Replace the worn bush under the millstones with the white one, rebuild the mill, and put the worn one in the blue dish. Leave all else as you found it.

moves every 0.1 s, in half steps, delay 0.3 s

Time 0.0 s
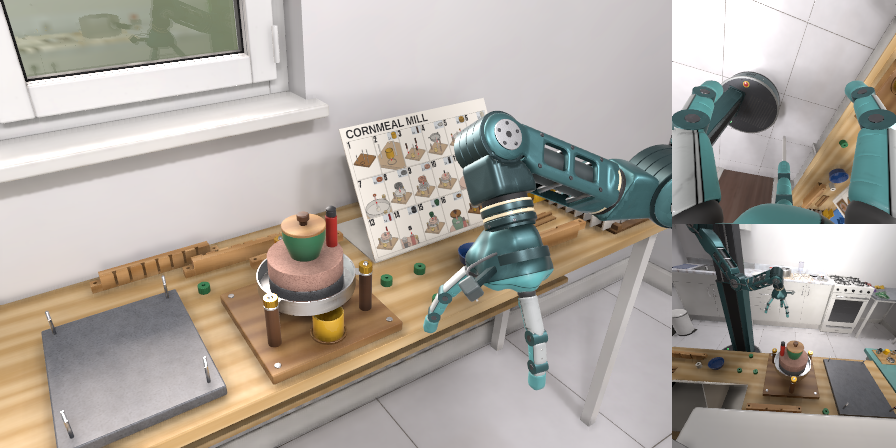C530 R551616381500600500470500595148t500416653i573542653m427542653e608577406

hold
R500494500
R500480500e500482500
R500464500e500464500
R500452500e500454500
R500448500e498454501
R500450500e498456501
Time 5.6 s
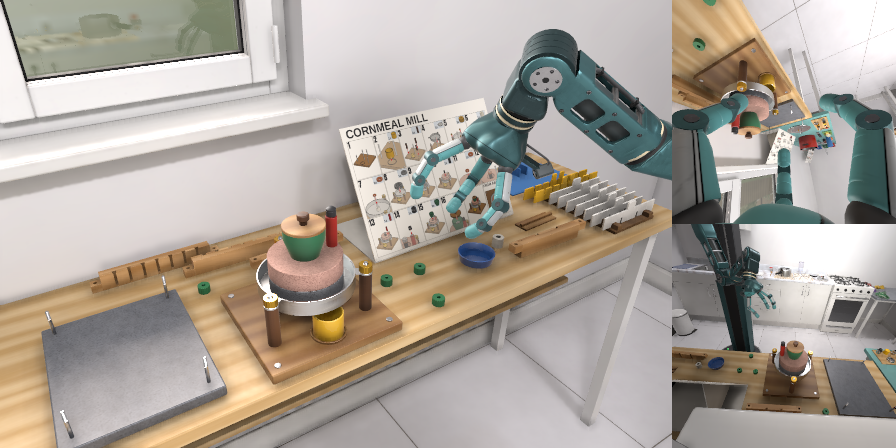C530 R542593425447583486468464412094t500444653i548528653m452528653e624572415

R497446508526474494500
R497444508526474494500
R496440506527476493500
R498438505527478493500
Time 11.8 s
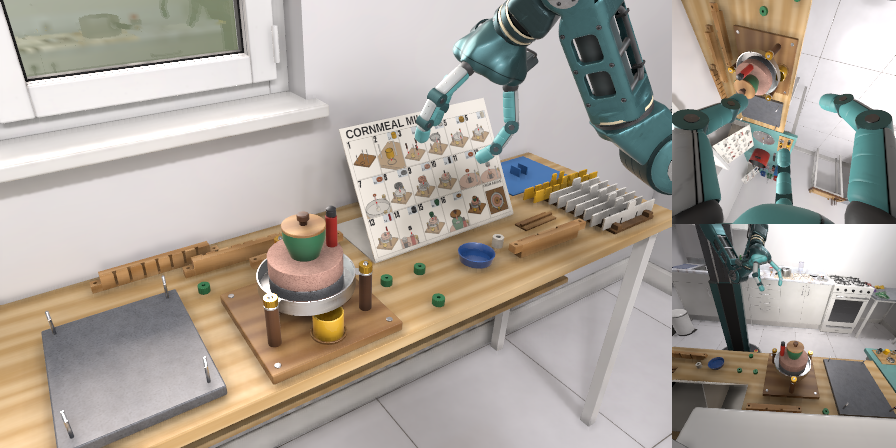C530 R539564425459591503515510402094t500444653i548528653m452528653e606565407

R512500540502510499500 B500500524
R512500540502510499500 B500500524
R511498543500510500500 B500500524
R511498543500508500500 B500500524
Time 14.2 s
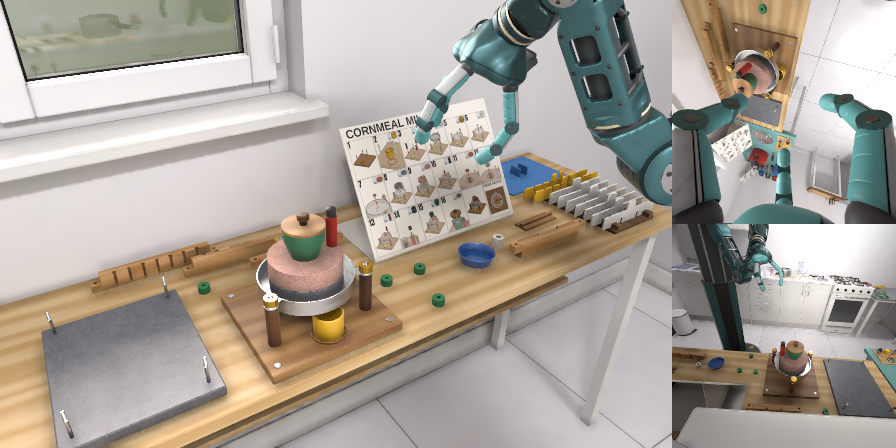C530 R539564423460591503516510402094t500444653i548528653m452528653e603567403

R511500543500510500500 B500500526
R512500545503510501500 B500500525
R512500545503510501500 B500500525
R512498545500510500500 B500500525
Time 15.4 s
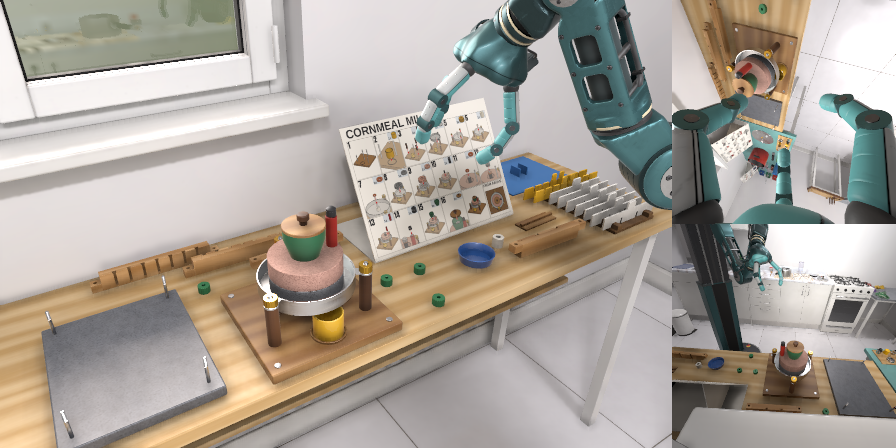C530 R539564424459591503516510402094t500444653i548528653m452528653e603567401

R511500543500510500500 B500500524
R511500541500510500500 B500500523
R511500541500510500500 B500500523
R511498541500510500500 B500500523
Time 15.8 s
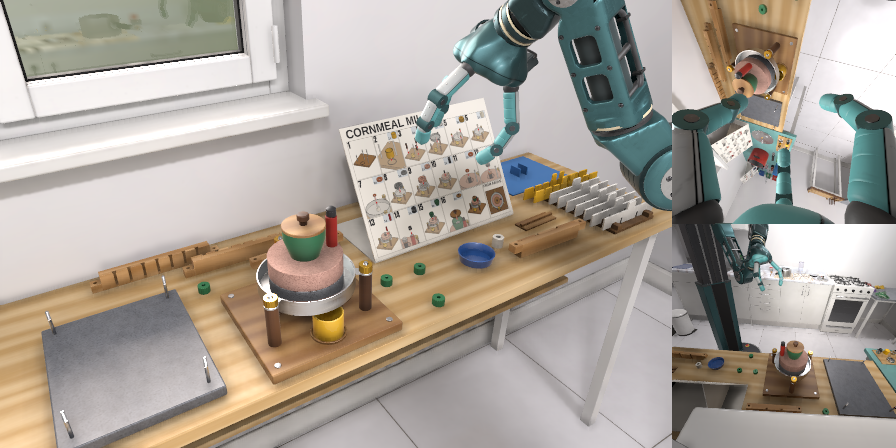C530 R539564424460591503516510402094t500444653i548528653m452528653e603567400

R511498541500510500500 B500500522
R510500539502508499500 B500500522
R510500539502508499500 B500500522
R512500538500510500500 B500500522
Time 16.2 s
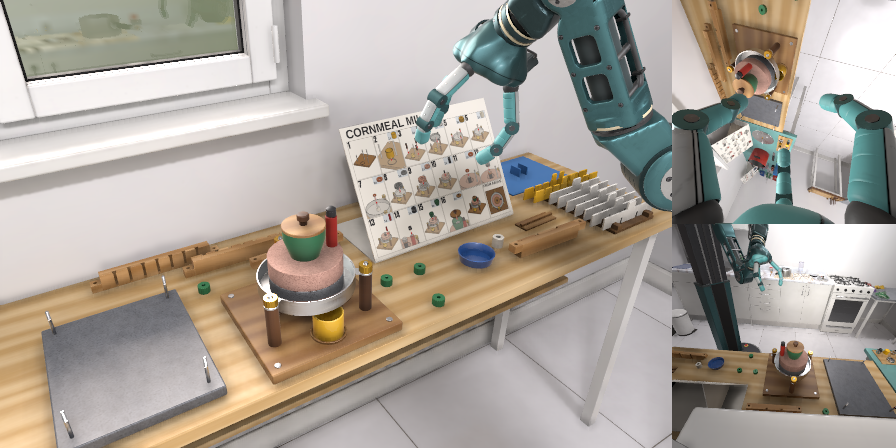C530 R539564424459591503515510402094t500444653i548528653m452528653e603567400

R512500538500510500500 B500500521
R510500539500508500500 B500500521
R509500537500508500500 B500500520
R510500535500508500500 B500500520
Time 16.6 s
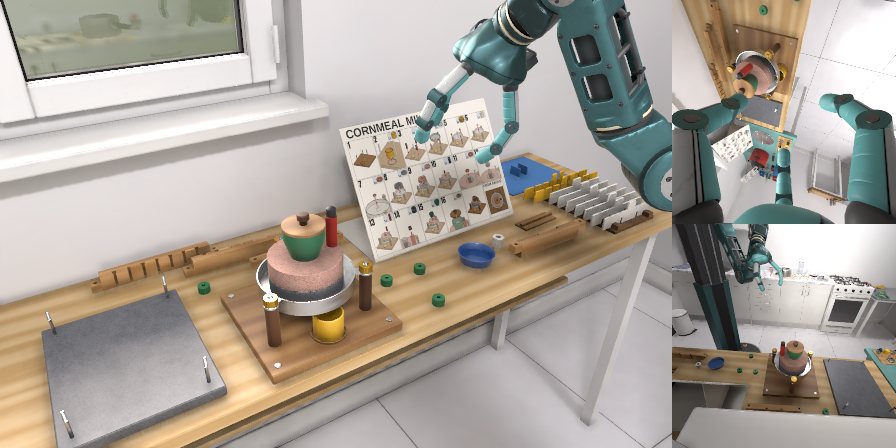C530 R539564424460591503515510402094t500444653i548528653m452528653e603567399

R510500535500508500500 B500500520
R510500535502508499500 B500500520
R508500536502508499500 B500500519
R508500536500508500500 B500500518
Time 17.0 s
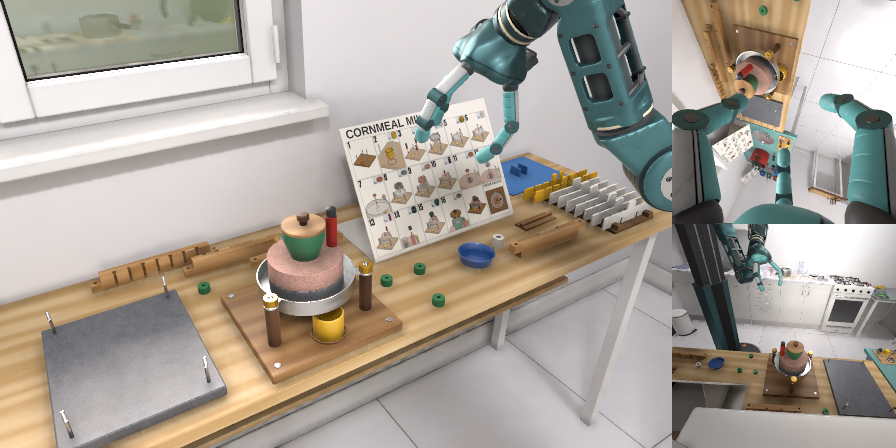C530 R539564424460591503515510402094t500444653i548528653m452528653e603567399

R509500533500508500500 B500500518
R509500533500508500500 B500500518
R509500531500508500500 B500500517
R509500531500508500500 B500500517
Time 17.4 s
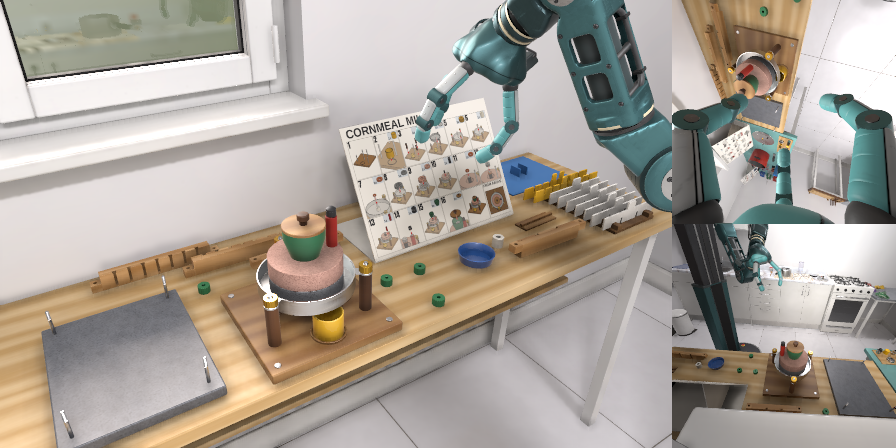C530 R539564425460591503515510402094t500444653i548528653m452528653e603567399

R508500529501506502500 B500500516
R508500529501506502500 B500500516
R508500529500508500500 B500500516
R507500527 B500500515
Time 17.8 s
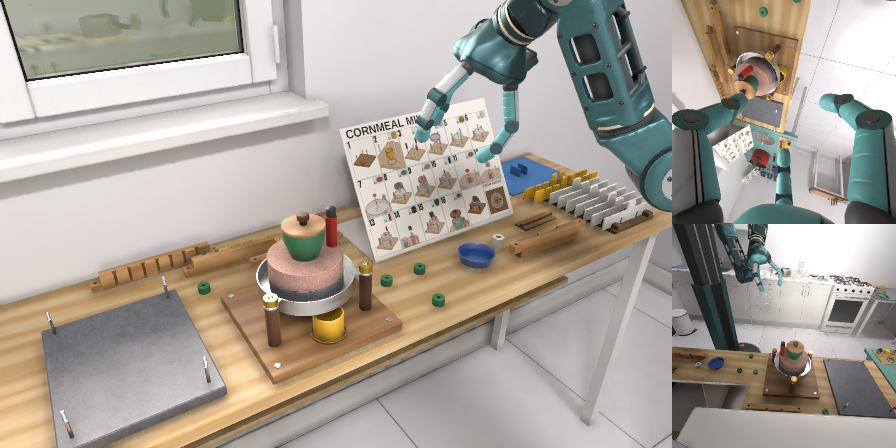C530 R539564425460591504514510402094t500444653i548528653m452528653e603567398

R507500527502506499500 B500500514
R509500527502508499500 B500500514
R508500525500506500500 B500500514
R508500525500506500500 B500500513
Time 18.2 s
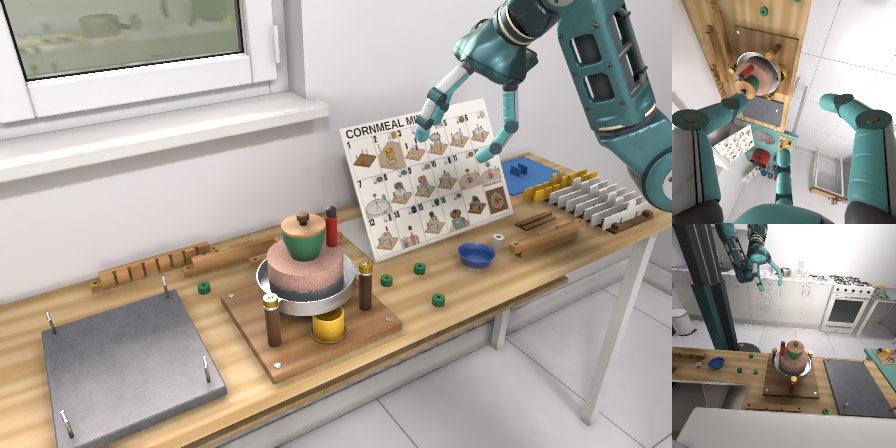C530 R539564425459591503515510402094t500444653i548528653m452528653e603567398

R506500524500506500500 B500500512
R506500524500506500500 B500500512
R505500522500504500500 B500500512
R506500519500504500500 B500500511
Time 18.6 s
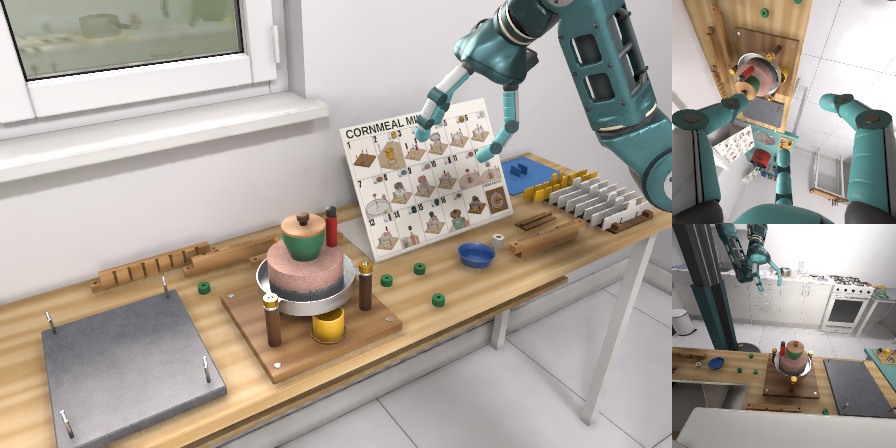C530 R539564426459591504514511402094t500444653i548528653m452528653e604567398

R506500519500504500500 B500500510
R506500519500504500500 B500500510
R506498519500504500500 B500500510
R505498517500506500500 B500500509
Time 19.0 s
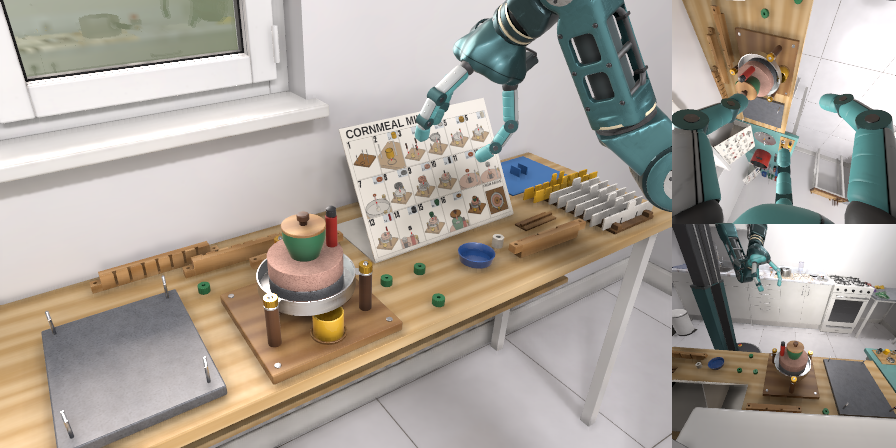C530 R539564426459591504514510401094t500444653i548528653m452528653e604566398

R504500516 B500500508
R504500516500504500500 B500500508
R504500516 B500500507
R504500514500504500500 B500500507
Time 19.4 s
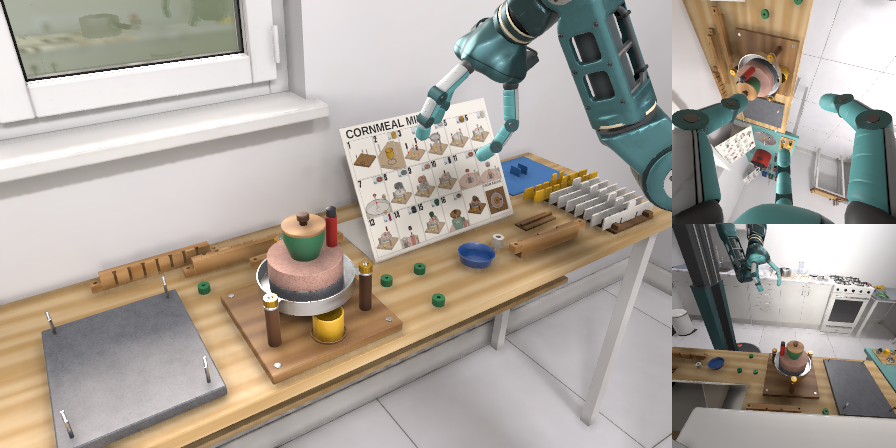C530 R539564426459591504513510401094t500444653i548528653m452528653e604566398

R504500514 B500500506
R503500512502502499500 B500500505
R502500510502502499500 B500500505
R504500509500502500500 B500500505
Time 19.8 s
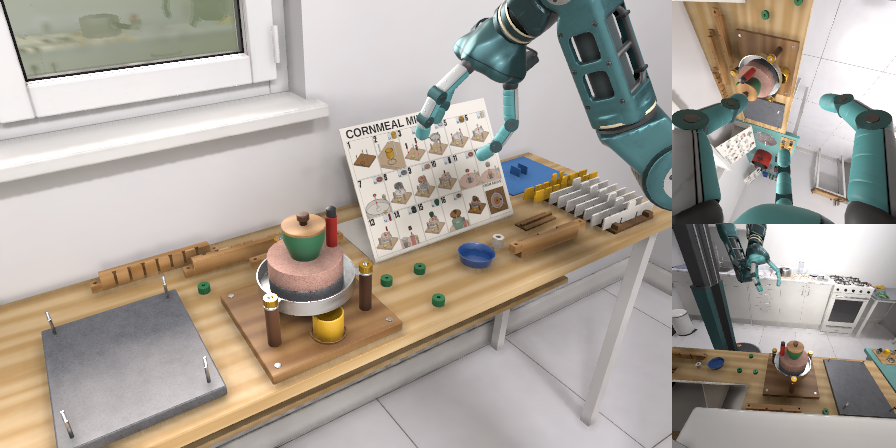C530 R539564427460591504513510401094t500444653i548528653m452528653e604566398

R504500509500502500500 B500500504
R503500507500502500500 B500500503
R500500506500502500500
R500498506 B500500502
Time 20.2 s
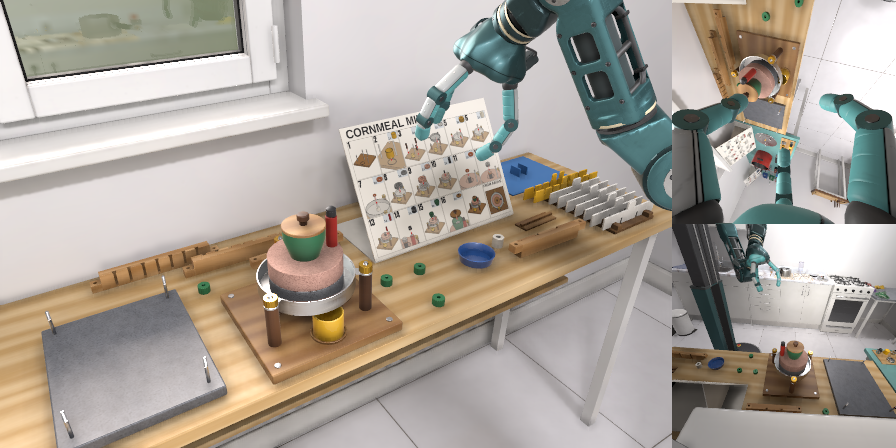C530 R540564427460591504513511401094t500444653i548528653m452528653e604566398

R502498506500502500500
R502500504
hold
R501500502
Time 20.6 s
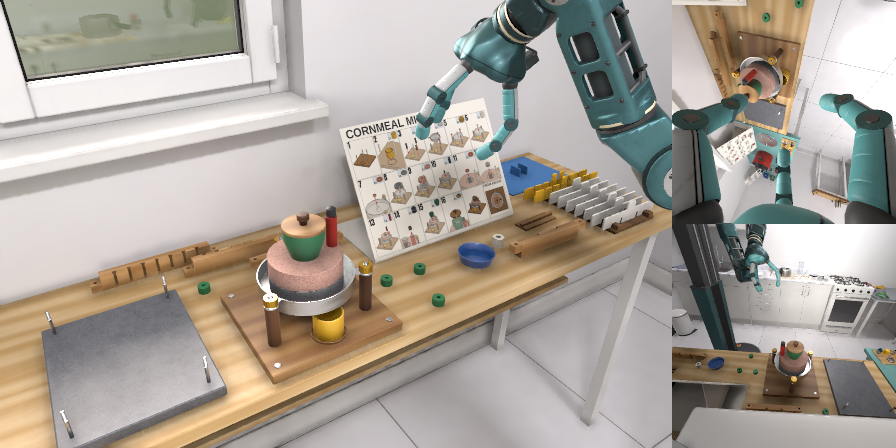C530 R540564428460591505512511401094t500444653i548528653m452528653e604566398

hold
R501500502
hold
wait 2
B504500497
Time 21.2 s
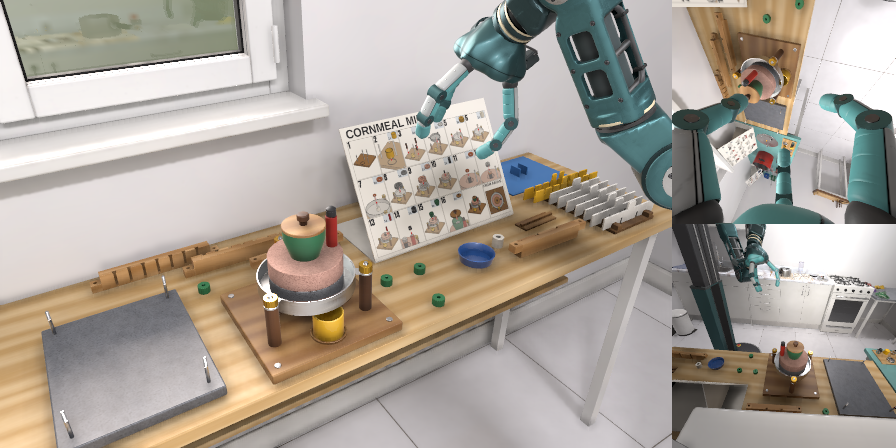C530 R540564429460591505512510401094t500444653i548528653m452528653e604566398

B511500491
B520500484
B529499476
B538499468
R494502500 B546498463
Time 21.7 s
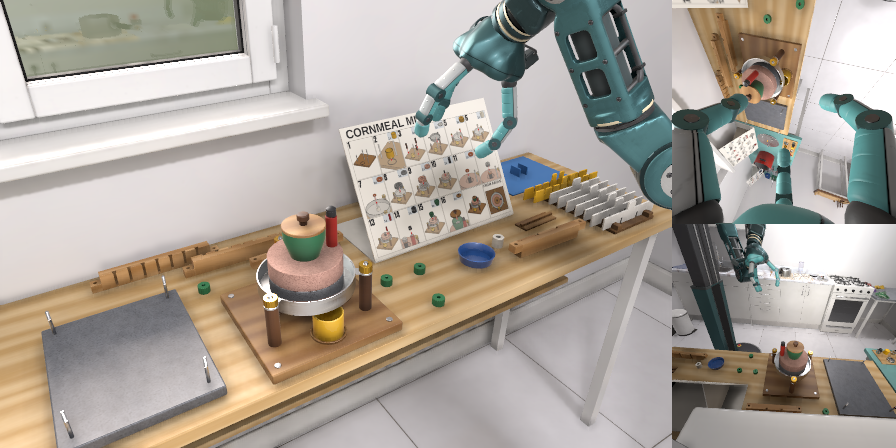C530 R539564430460591505510510401094t500444653i548528653m452528653e600566398

B553498458
B559498454
B563497450
B566497446
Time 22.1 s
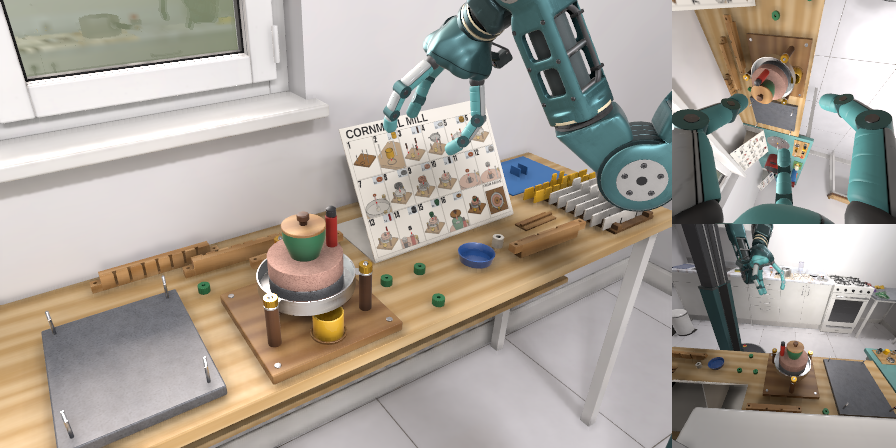C530 R526564436461591510500511401094t500444653i548528653m452528653e583566398

R496502502 B568496445
B570496444
B569496445
B567497447
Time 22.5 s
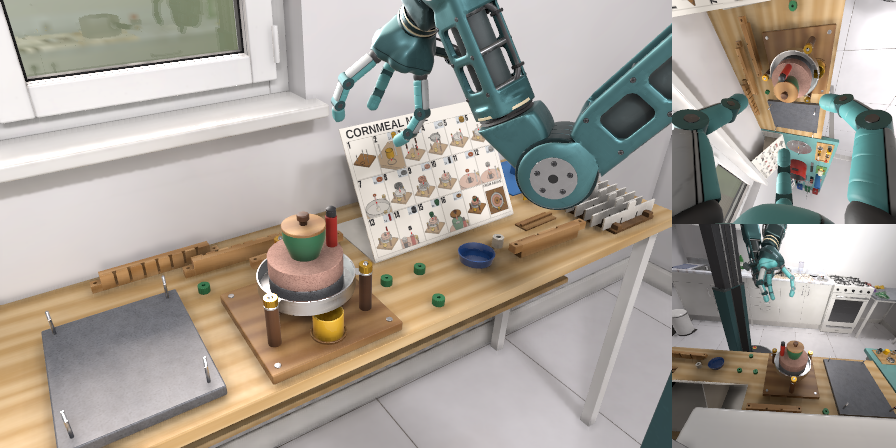C530 R508564447463591515485511402094t500444653i548528653m452528653e558566401

B565497449
B561497451
B555497455
B549498461
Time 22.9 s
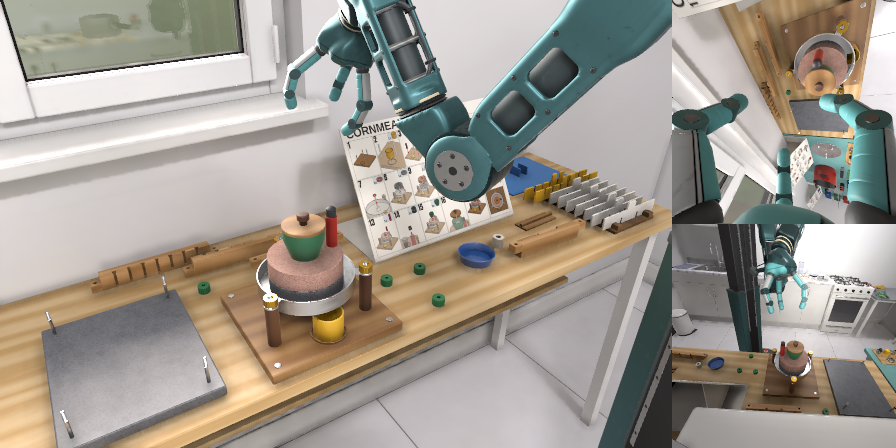C530 R493564460465592521471511405094t500444653i548528653m452528653e539566406

B542498468
R504498498 B534499474
B525499481
B516499488
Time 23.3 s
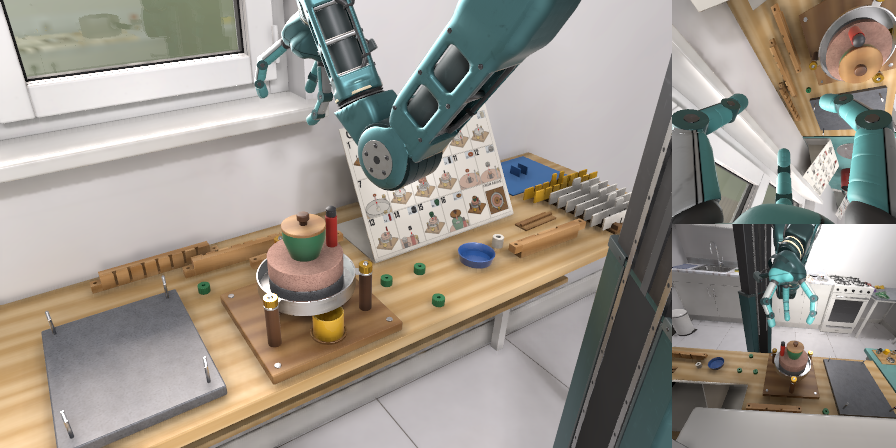C530 R481565475469592525458511410094t500444653i548528653m452528653e519566415

B507499494
R506498498
hold
hold
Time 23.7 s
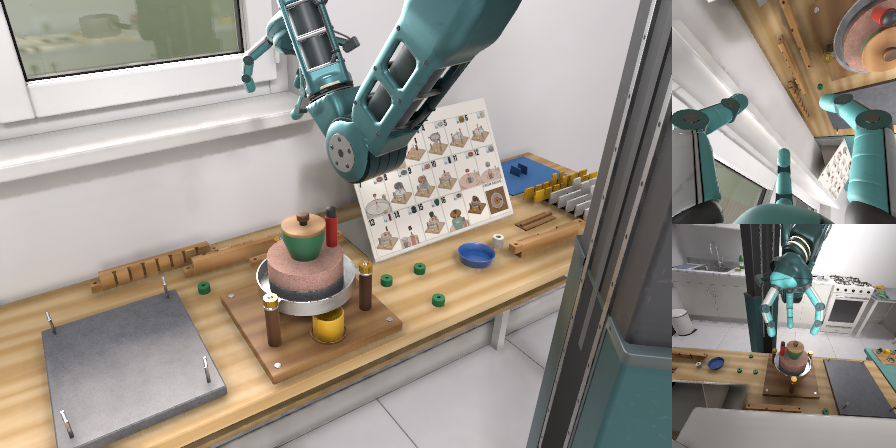C530 R475565482471592527452511413094t500444653i548528653m452528653e510566419

hold
hold
hold
hold
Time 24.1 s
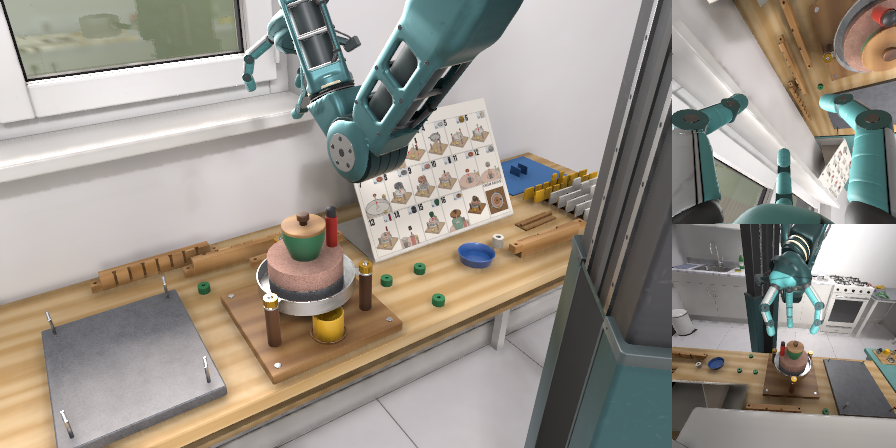C530 R476564482470591527452510413094t500444653i548528653m452528653e510566419

hold
R508486488498490494500
R515480472495480489500
R516508454491474484500
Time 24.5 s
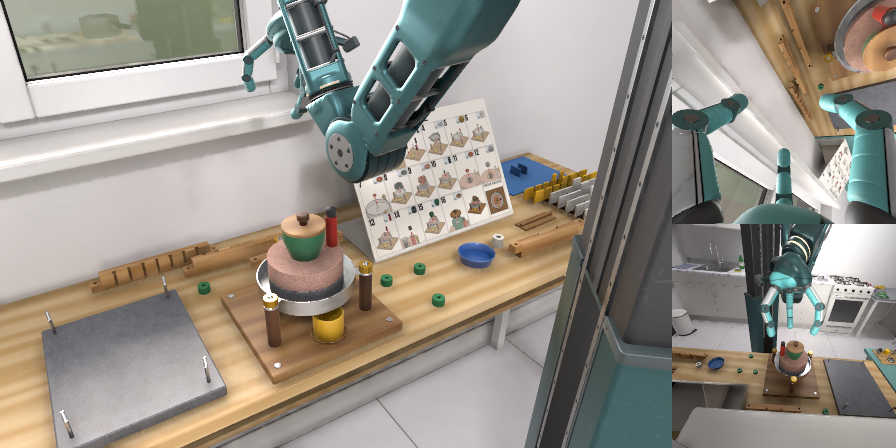C530 R476565482470592527452510413094t500444653i548528653m452528653e510566419

R513544438490470480500
R514562429490468480500
R515566427492468480500
R512568426492468480500
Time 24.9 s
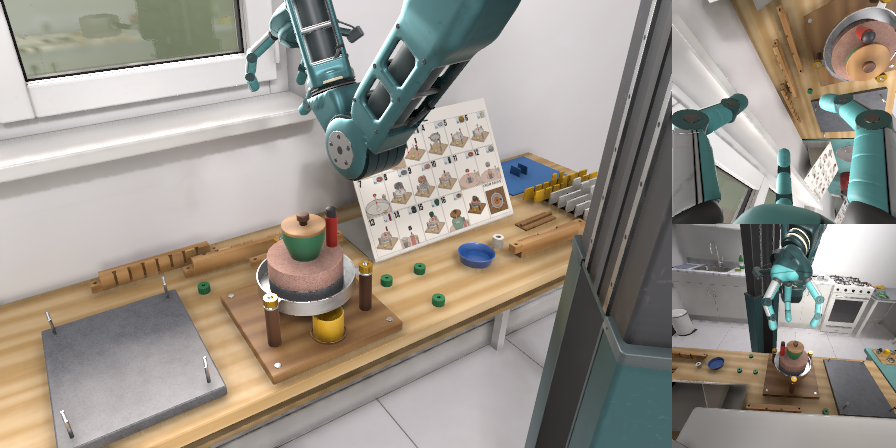C530 R479564476474594521464511407094t500444653i548528653m452528653e510566419

R513570427490468480500
R513572432490468482500
R511572439490470482500
R507560458492476486500
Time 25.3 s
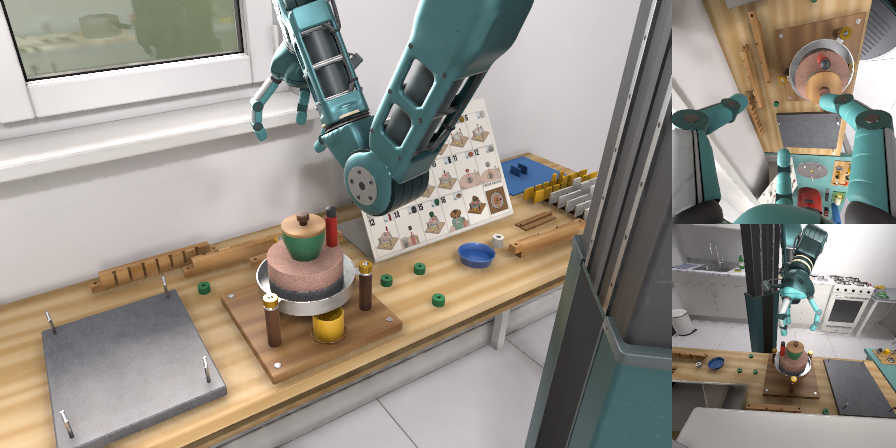C530 R482578460486598510488508401094t500444653i548528653m452528653e517574407

R502546480494484490500
R500528494496492495500
R500514500499496498500
hold
